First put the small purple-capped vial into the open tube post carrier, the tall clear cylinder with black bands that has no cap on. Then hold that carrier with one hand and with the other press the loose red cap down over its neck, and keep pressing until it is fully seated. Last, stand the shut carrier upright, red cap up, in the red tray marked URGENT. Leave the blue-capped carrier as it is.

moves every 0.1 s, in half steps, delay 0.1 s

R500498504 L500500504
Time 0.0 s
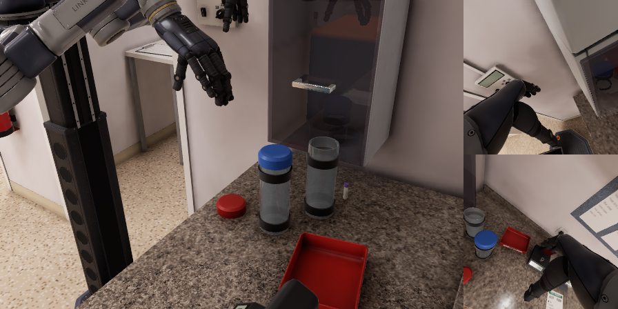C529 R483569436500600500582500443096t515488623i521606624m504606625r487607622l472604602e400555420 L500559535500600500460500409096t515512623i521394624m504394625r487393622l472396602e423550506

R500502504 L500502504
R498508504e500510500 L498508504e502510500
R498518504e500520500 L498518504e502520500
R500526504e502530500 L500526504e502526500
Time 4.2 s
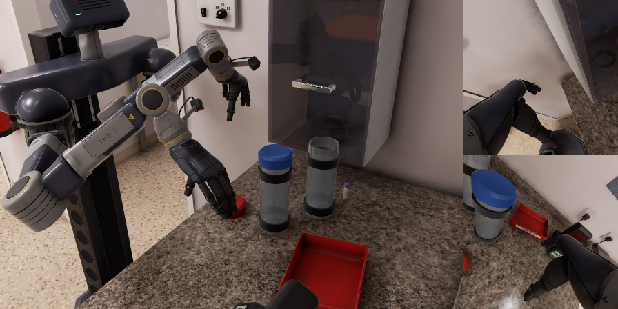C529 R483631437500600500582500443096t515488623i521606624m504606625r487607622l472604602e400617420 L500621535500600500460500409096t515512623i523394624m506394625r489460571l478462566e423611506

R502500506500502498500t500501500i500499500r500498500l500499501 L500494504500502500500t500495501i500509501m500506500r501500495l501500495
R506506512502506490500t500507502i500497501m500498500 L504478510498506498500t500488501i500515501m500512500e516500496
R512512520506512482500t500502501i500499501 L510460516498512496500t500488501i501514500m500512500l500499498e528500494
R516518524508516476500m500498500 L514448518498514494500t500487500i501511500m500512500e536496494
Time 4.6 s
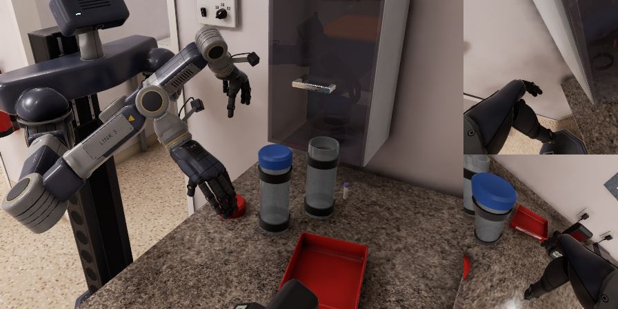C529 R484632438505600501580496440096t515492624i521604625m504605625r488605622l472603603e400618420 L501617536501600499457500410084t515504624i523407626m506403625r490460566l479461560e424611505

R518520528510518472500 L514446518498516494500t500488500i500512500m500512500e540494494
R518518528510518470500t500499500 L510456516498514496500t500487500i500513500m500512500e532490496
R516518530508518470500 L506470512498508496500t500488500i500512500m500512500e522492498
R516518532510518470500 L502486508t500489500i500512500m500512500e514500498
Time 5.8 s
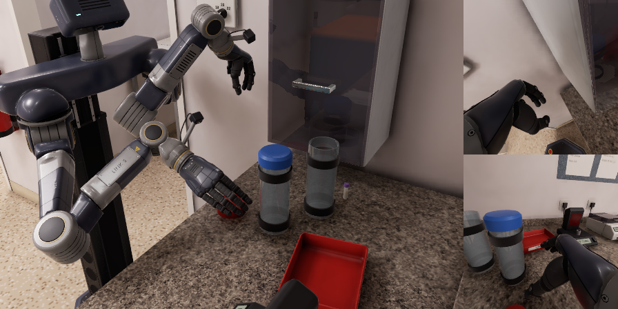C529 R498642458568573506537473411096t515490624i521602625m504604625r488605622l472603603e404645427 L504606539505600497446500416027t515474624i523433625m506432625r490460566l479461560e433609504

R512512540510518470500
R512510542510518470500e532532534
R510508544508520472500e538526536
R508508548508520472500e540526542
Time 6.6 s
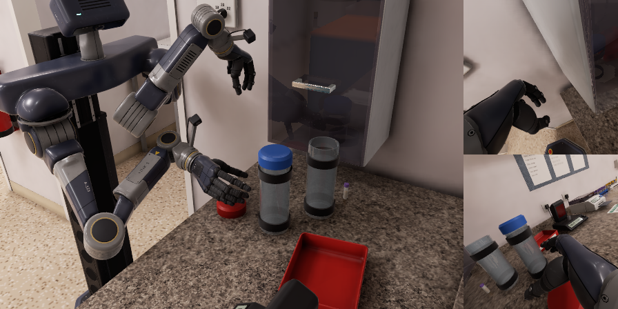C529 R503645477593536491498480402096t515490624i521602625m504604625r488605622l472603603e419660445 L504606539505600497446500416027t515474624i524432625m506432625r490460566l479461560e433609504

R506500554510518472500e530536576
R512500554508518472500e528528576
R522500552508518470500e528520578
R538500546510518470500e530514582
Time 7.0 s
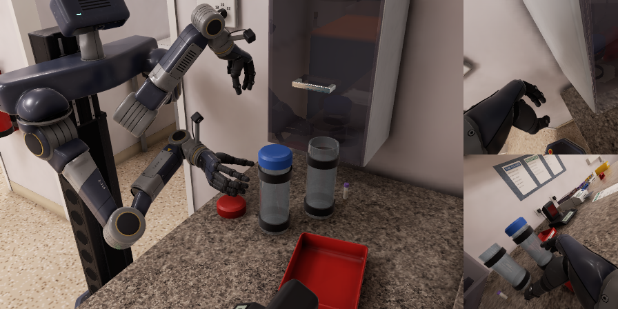C529 R505644488597516479481490402096t515490624i521602625m504604625r487605622l472603603e426667462 L504606539505600497446500416027t515474624i524432625m506432625r490460566l479461560e433609504

R556500538508516474500e528508582
R576502520506510482500e524502572
R588502500504504490500e520494560
R590502486e520488546
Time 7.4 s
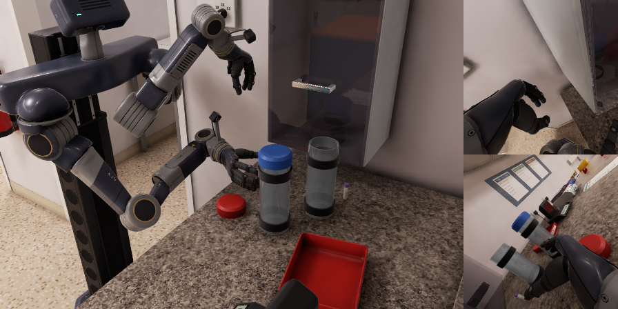C529 R520644494595501470470499405096t515490624i521602625m504604625r487605622l472603603e432669479 L504606539505600497446500416027t515474624i524432625m506432625r490460566l479461560e433609504

R582502482
R566502484
R548500486500500500500
R522498492
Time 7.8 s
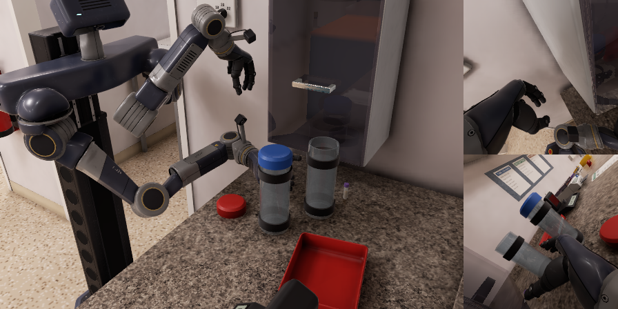C529 R537645491595500469469500405096t515490624i521602625m504604625r487605622l472603603e438665487 L504606539505600497446500416027t515474624i524432625m506432625r490460566l479461560e433609504

R504496498
hold
hold
hold
hold
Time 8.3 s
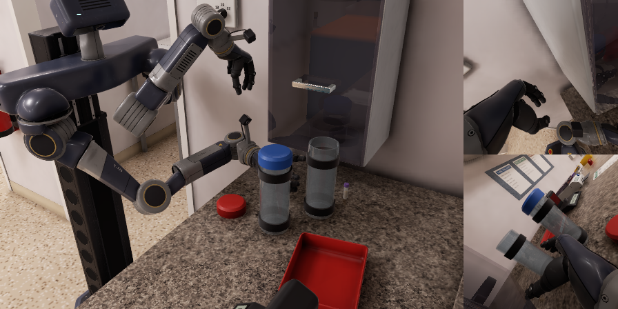C529 R538645490595500469469500405096t515490624i521602625m504604625r487605622l472603603e439663488 L504606539505600497446500416027t515474624i524432625m506432625r490460566l479461560e433609504

hold
L496498500
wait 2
R508494484500498500500
R518492468
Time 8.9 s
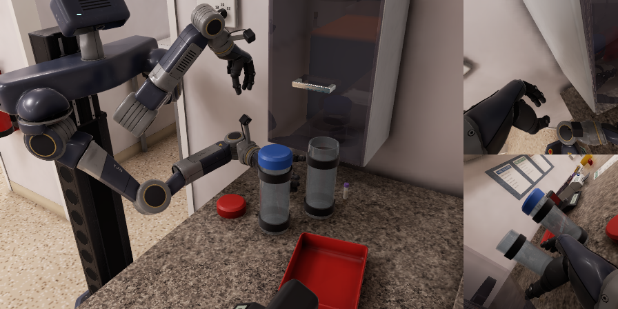C529 R538645490595500469469500405096t515490624i521602625m504604625r487605622l472603603e439663488 L504606539505600497446500416027t515474624i524432625m506432625r490460566l479461560e433609504

R522494460500498500500
R522494462500496500500
R522492462500494500500
R526494466500490500500
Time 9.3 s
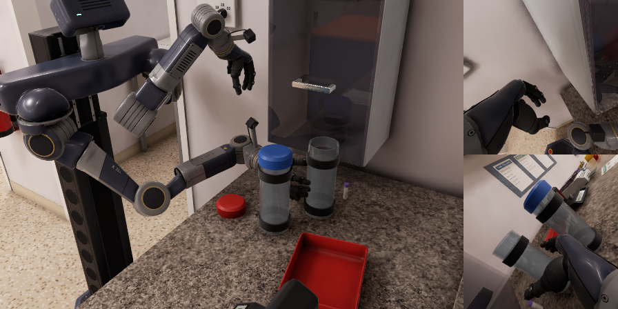C529 R544643481596500472472500404096t515490624i521602625m504604625r487605622l472603603e440662484 L504606539505600497446500416027t515474624i524432625m506432625r490460566l479461560e433609504

R530496472500484500500
R532498480500480500500
R528498488500480500500
R520498494500482500500
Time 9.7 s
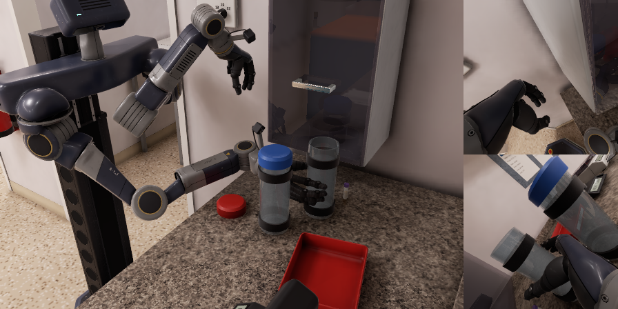C529 R552643476599500484484500401096t515490624i521602625m504604625r487605622l472603603e439661479 L504606539505600497446500416027t515474624i524432625m506432625r490460566l479461560e433609504

R508498500
hold
R498498502
hold
Rt500506501i500498500m500496500r500496500l500499501
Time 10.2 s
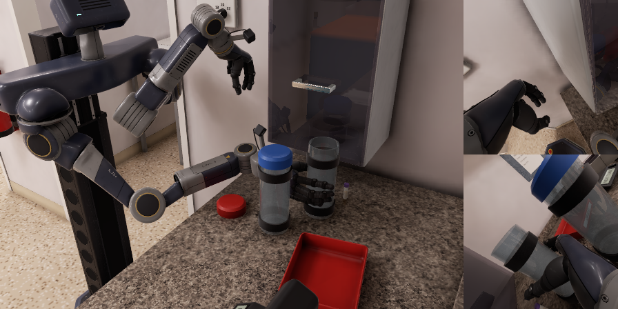C529 R554643476600500490490500400096t515490624i521602625m504604625r487605622l472603603e438661477 L504606539505600497446500416027t515474624i524432625m506432625r490460566l479461560e433609504

Rt500507501i500497500m500495500r500495500l500498501
Rt500506500i500498500m500495500r500495500l500497501
Rt500504500i500502499m500495500r500495500l500496502
Rt500504500i500508498m500495500r500495500l500495502
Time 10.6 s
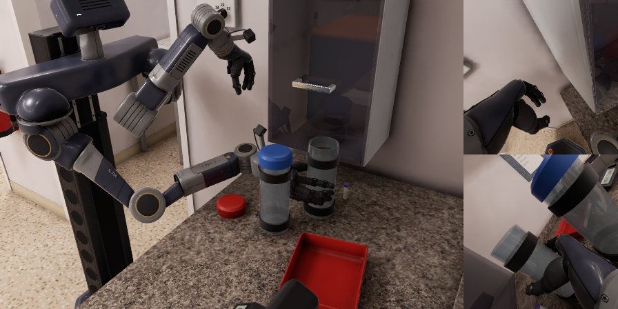C529 R554643475600500490490500400085t515497624i521596627m504599625r488599622l472598606e439661477 L504606539505600497446500416027t515474624i524432625m506432625r490460566l479461560e433609504

Rt500505500m500495500r500495500l500495502
Rt500505500m500495500r500495500l500494502
Rt500504500m500495500r500495500l500495501
Rt500504500m500495500r500495500l499501500
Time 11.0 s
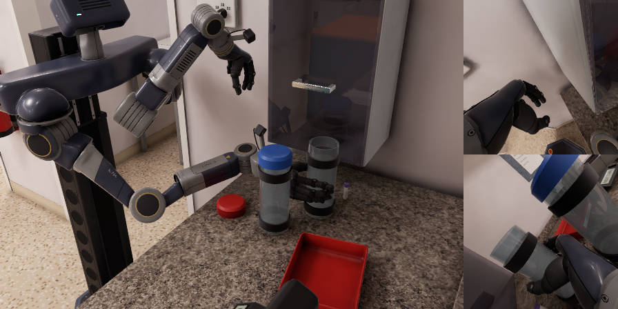C529 R554643475600500490490500400080t515503624i521603625m504592625r488593622l473588609e439661477 L504606539505600497446500416027t515474624i524432625m506432625r490460566l479461560e433609504

Rt500499500m500495500r500495500
Rm500495500r500495500
Rt500499500m500495500r500495500
Rm500495500r500495500
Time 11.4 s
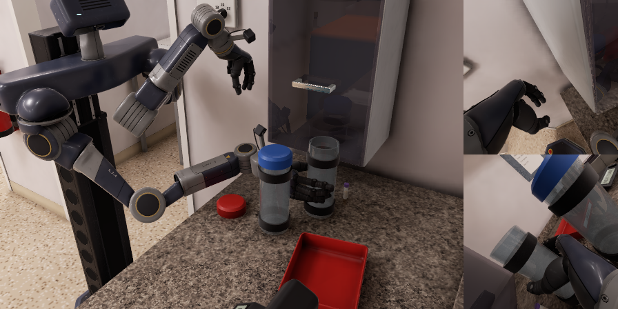C529 R554643476600500490490500400078t515502624i521603625m504587625r488587622l472590609e439661477 L504606539505600497446500416027t515474624i524432625m506432625r490460566l479461560e433609504

Rm500495500r500495500
Rm500495500r500495500
Rm500495500r500499500
Rt500508501i500497501m500499500r500506500
Rt501524499i500489503m500496499l500499500
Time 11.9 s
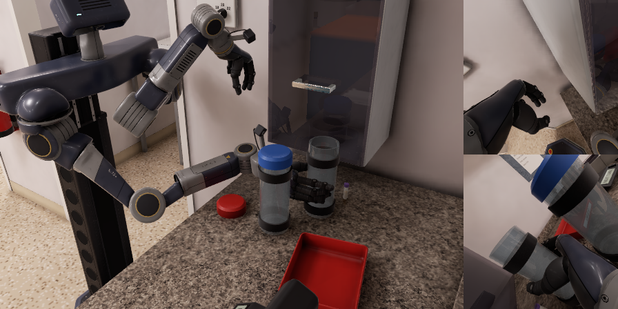C529 R554643475600500490490500400076t515501624i521603625m504580625r488581622l472591609e439661477 L504606539505600497446500416027t515474624i524432625m506432625r490460566l479461560e433609504

Rt502539495i500481504m500492498l500498501
Rt501537493i500481503m500487497r500499500l500498501
R494498502t501536492i500482501m500481495r500495500l500495501
R480488518l501496501
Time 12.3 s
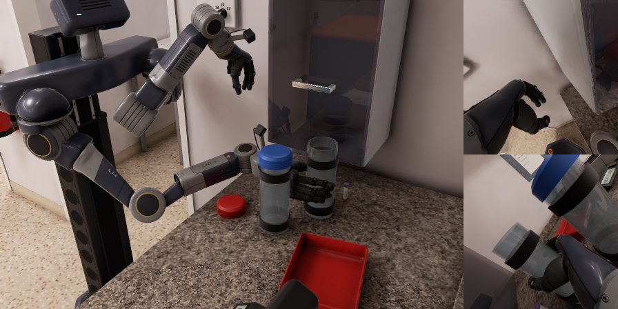C529 R554643476600500490490500400062t517511625i521595627m504582625r488587622l472590609e439661477 L504606539505600497446500416027t515474624i524432625m506432625r490460566l479461560e433609504

R462478536i500488500r500495500
R440474548t498537491i500494500r500495499e484520502
R422474552500504498500e480524504
R410470544500508498500t496536491m501482495r500495500e480524508
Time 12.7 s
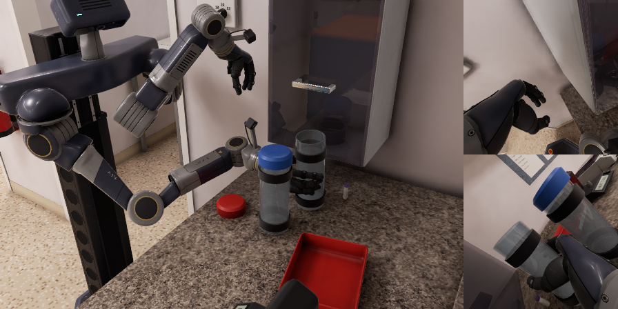C529 R546640482600500490490500400057t519512625i520587627m504580625r487584622l471588609e436665477 L504606539505600497446500416027t515474624i524432625m506432625r490460566l479461560e433609504

R404464536498512500500e482522508
R402462524496512500500t495535492i501494501l503498500e480520504
R402462510494508500500e474522496
R404466482486502502500t494536492e458530474
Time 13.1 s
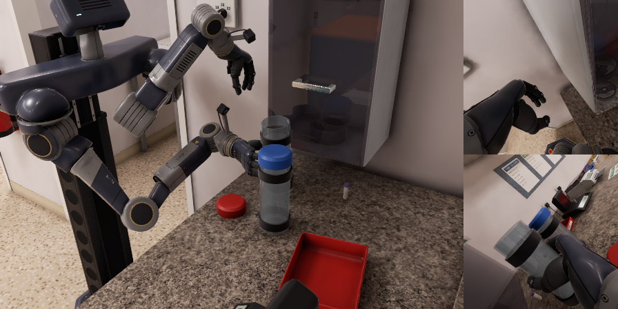C529 R525633490599500483483499401057t519512624i519587627m504580625r487583622l471588609e431670479 L504606539505600497446500416027t515474624i524432625m506432625r490460566l479461560e433609504

R410472458478496504500e436538456 L498502498498500498500
R430478436472490506500t493536491i502492500r501496499e416540448 L498518482496500490500e466512504
R448484426468484508500e400540450 L498540466494502480500e442536506
R462488424468482508500e396536460 L496556456492502472500e444572508
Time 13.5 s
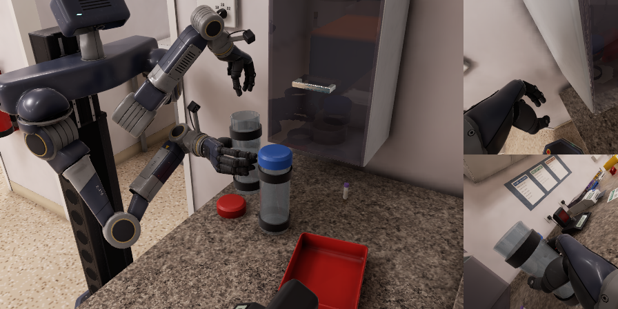C529 R507627482599502486486484402058t518511624i520587628m504580625r487583622l472589609e418678470 L504608537508600496446501416027t515474624i524432625m506432625r490460566l479461560e430610505

R472490426470482508500i501497501m500483496r500495500l503498501e402528474 L500564450490502468500e452596514
R482490428470482508500e412518480 L504566448488502466500
R488490432470482506500e426508480 L504566448488502468500
R492488434470482506500i500493500m501482495l503495501e440496468 L506566452488504468500
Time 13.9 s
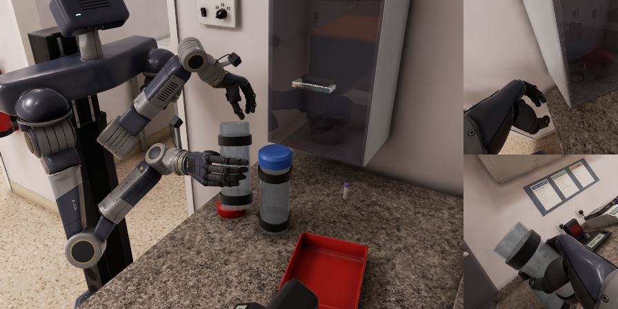C529 R501626465600507499502460408058t514512624i521588628m504580625r487584622l472590609e396684464 L506621526530595489446507416027t515474624i524432625m506432625r490460566l479461560e418629508

R496488434470482508500e450482450 L508568454488504468500
R502488434468482508500e456464430 L510568456488502468500
R504488434468484508500e456448416 L512566456488502468500e504608566
R506488434470484508500l502495501e460432410 L516566460488504468500
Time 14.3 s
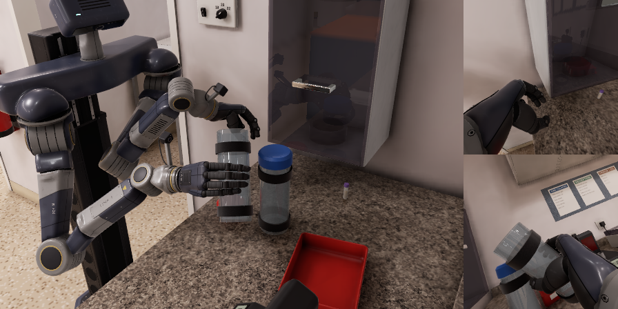C529 R500624451598514511517440421057t514512624i521586627m504580626r487585622l473589609e384680453 L508636514552583480446514417027t515474624i524432625m506432625r490460566l479461560e413653519

R510488440472484508500e464424414 L522566464488504468500
R508488452478486506500 L530564466488502468500
R504490466484490504500t499535492l501495501 L538560468488502470500
R502492484490496502500 L552552474490504474500
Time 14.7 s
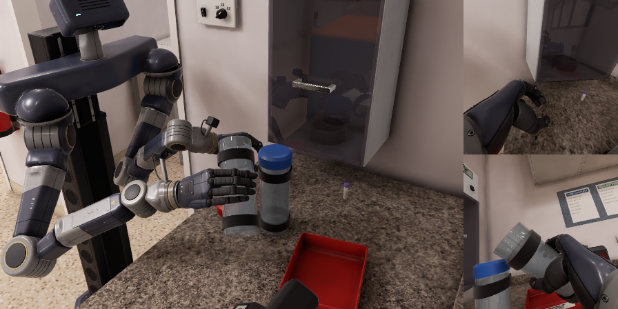C529 R502622437596522519529427438057t514512624i521586627m504580626r487585622l473588609e376665435 L514650505571565472449520416027t515474624i524432625m506432625r490460566l479461560e417673535

R500496498 L564540478492504480500
L568524484494502488500
L568510488498502494500
L570502490e528482464
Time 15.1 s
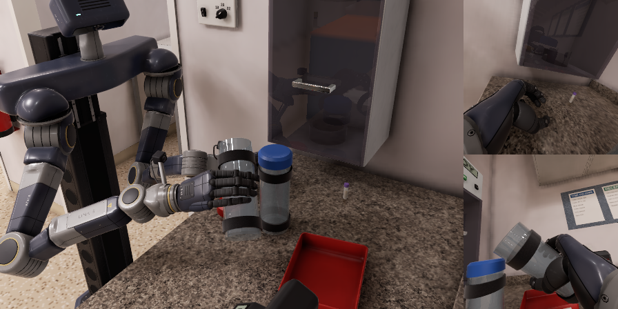C529 R502622435595524520531425442057t514512624i521586627m504580625r487584622l473588609e375662433 L526659499579552468450523416027t515474624i524432625m506432625r490460566l479461560e425679540

L570498494498502500500e530478460
Rt500535492l501496501 L570494496498502500500e534478464
L570494496500502498500e540478466
L570494494
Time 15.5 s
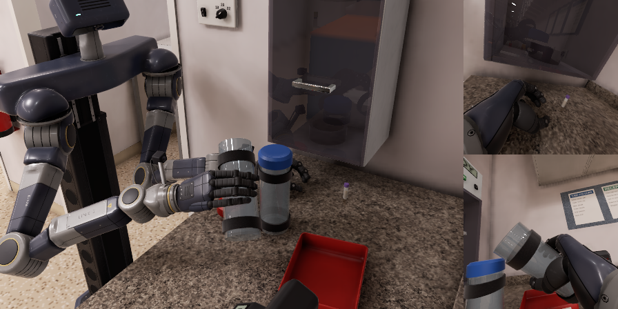C529 R502622435595524520531425442057t514512624i521586627m504580625r487584622l473588609e375662433 L542660497579551466450523417027t515474624i524432625m506432625r490460566l479461560e432675533

L568494496500502500500
L562494496
L552494498500502500500
L528494500
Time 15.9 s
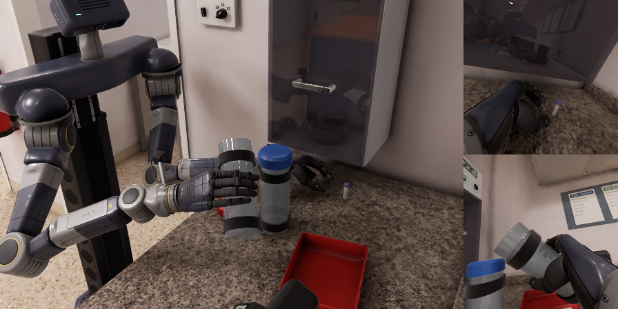C529 R502622435595524520531425442057t515512624i521586627m504580625r487584622l472587609e375662433 L559661495579551466449523417027t515474624i524432625m506432625r490460566l479461560e441670527

hold
hold
L500496504
hold
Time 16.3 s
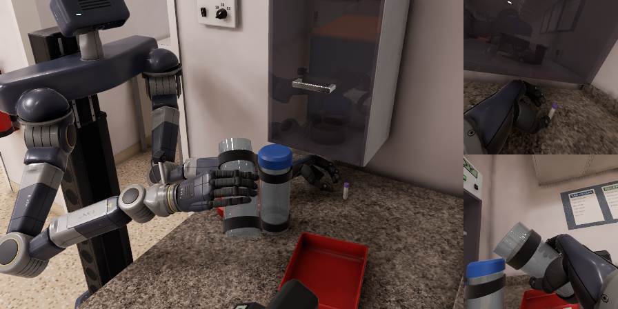C529 R502622435595524520531425442057t515512624i521586627m504580625r487584622l472587609e375662433 L563660494579551465448523418027t515474624i524432625m506432625r490460566l479461560e444669525

hold
R502498504 L500498504
R502498506
R500498506t501535492l500496501 L500498504
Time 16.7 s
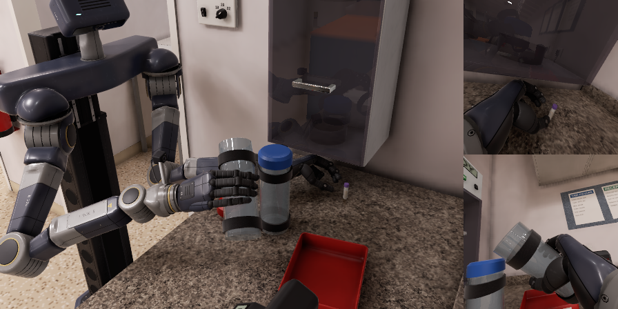C529 R503622435595524520531425442057t515512624i521586627m504580625r487584622l472587609e375662433 L563660495579551465448524418027t515474624i524432625m506432625r490460566l479461560e444669525

hold
hold
L512500494
L526500486
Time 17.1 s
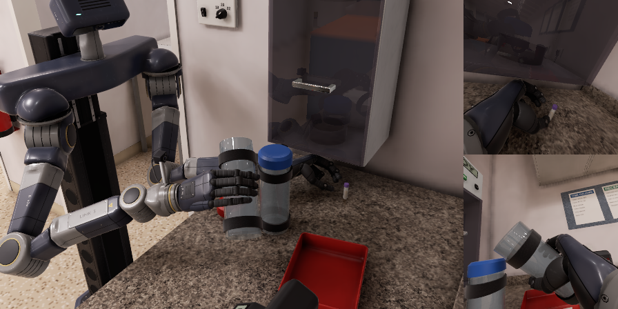C529 R503622435595524520531425442057t516512624i521587627m504580625r487584622l472587609e376662433 L563660495579551465448524418027t515474624i524432625m506432625r490460566l479461560e444669525

L532500484
Rt498535492 L528500484500500498500
L514498492
hold
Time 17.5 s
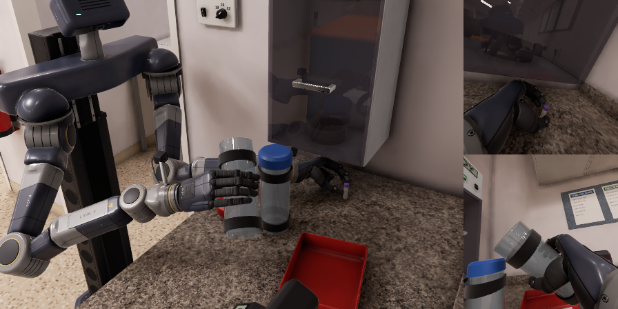C529 R503622435595524520531425442057t516512624i521587627m504580625r487584622l472587609e376662433 L569660491579551465448524418027t515474624i524432625m506432625r490460566l479461560e450666523

L498498502
hold
Lt500496500i500504500m500504500
Lm500505500
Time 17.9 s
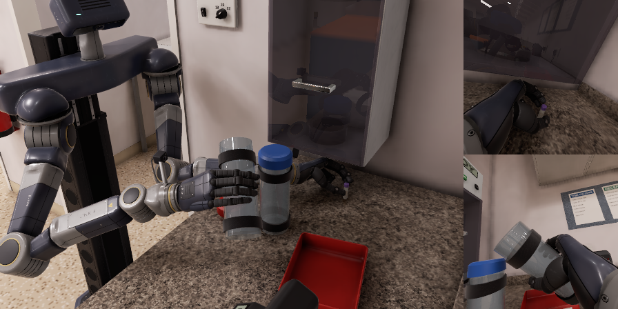C529 R503622435595524520531425442057t516512624i521587627m504580625r487584622l472587609e375662433 L570660490579550465448524418027t515474624i524432625m506432625r490460566l479461560e450666523

L500498504t500496500i500505500m500505500
Lt500496500i500505500m500505500
Lt500496500i500505500m500505500
Lt500496500i500505500m500506500
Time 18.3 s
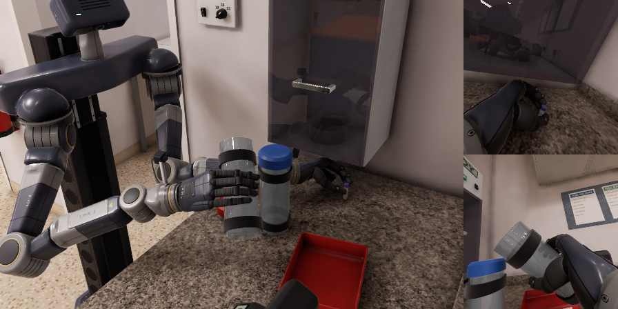C529 R503622435595524520531425442057t516512624i521587627m504580625r487584622l472587609e376662433 L570660490579550465448524418017t515469624i524437625m506438626r490460566l479461560e450666523

Lt500496500i500505500m500506500
Rt497535492r501494499l502497501 Lt500496500i500505500m500506500
Lt500498499i499501499m500502499
Lt500492497i499503498m500503497r500499499l500500499
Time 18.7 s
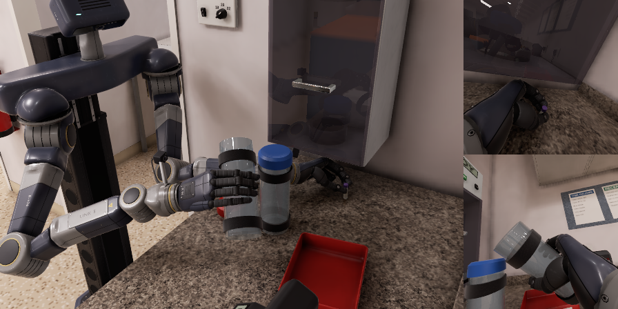C529 R503622435595524520531425442057t516512624i521587627m504580625r487584622l472587609e376662433 L570660490579550465448524418008t515467625i524442626m506444626r490460566l479461560e450666523

Lt501486495i499505497m499505496r500500497l501500497
Lt501485495i499506498m499506497
Lt501487496r500500497l501500497
L498494502r500500497l500500497
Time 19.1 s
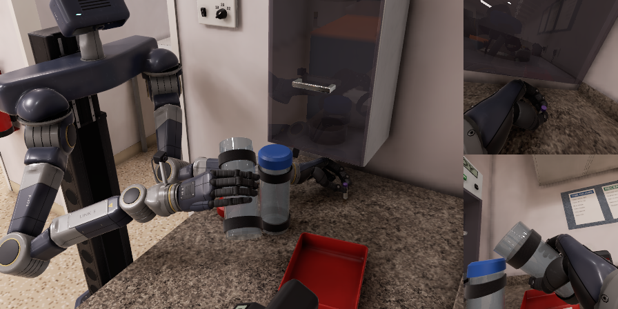C529 R503622435595524520531425442057t516512624i521587627m504580625r488584622l472588609e376662433 L570660490579550465448524418006t515465624i524443625m506444625r491460564l479461558e450666523

L494490504m500507497e494494492
L472490516500502500500r499500497l500500498
L444494524500506500500l500499498
L420494516500514500500r500499497l500499498
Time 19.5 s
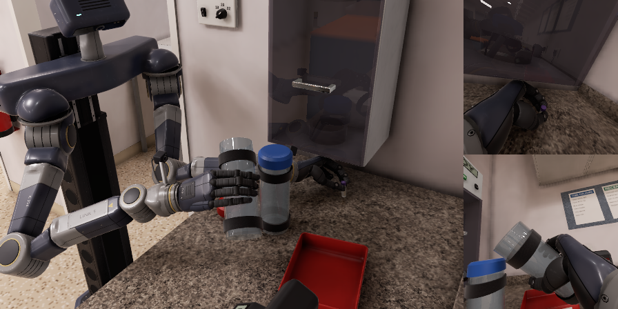C529 R503622435595524520531425442057t516512624i521587627m504580625r488584622l472588609e376662433 L567659491579550465448524418006t515464624i524443625m506444625r490460560l479461554e447666523

L404494504500520500500
L398494494500524500500r500499498l500499498e432536548
L398492490500526500500e438532552
L400488488500528500500
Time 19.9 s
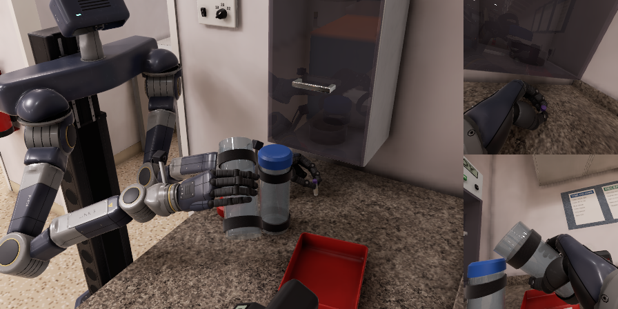C529 R503622435595524520531425442057t516512624i521587627m504580625r488584622l472588609e376662433 L550658492574550456439524425006t515464624i524443625m506444625r490459558l479460552e433675532

Rt496535492i500495500l501497501 L402480486498528502500r500498499l500499499
L408464482494526502500
L418446480492526500500
L432430480490524502500
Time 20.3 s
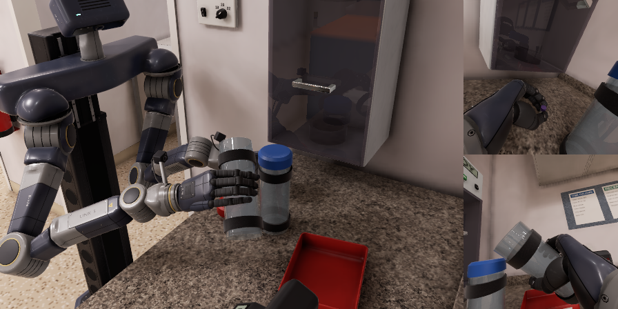C529 R503622435595524520531425442056t515512624i521586627m504580625r488584622l472589609e376662433 L527654488563550440424523439006t515464624i524443625m506444625r490458556l478458551e423681544

L444418480488522502500
L452410476486520502500e478462452
L458410474484518502500e478454446
Rr501495500l503496501 L462408472484520502500e484452444
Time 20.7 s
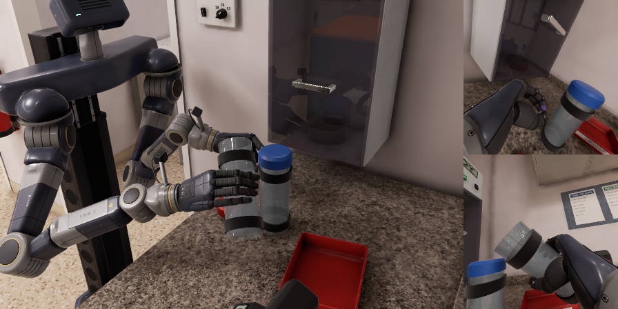C529 R503622435595524520531425442056t515512624i520586627m504580625r488584622l471590609e376662433 L511635481549544425413517453006t515464624i524443625m506444625r490457556l478458551e419676538

L464408470484520500500e488448446
L466410466484520500500
L468412464484520502500
L470414464484520502500
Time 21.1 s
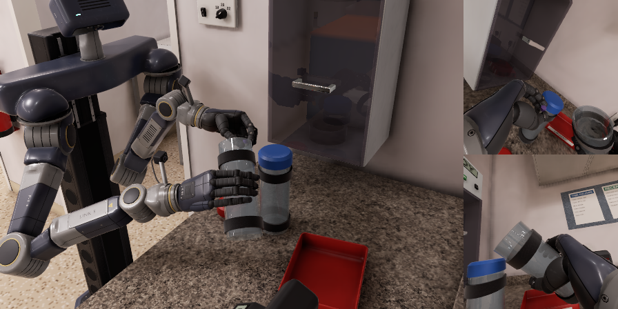C529 R503622435595524520531425442056t515512624i520586627m504580625r488584622l472590609e376662433 L503614473537534414407511465006t515464624i524443625m506444625r490457556l478458551e416664526

L474420464484518500500
L480434470486514500500
L484450478490512502500
L490472490
